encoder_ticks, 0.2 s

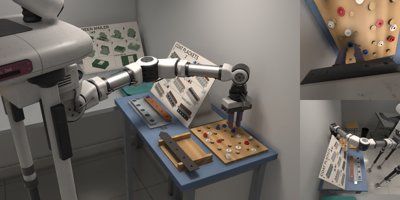R joints 1 96 91 64 84 91 51, 783 -355 47, 0 -1 -100, -90 43 0, 25. Torso joints 591. Camera -254 -898 741, 63 63 -46, 70 -71 -1
2061,3137,3084,2771,3004,3084,2628,25,591

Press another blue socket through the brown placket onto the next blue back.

2058,3132,3088,2777,3009,3076,2625,25,591
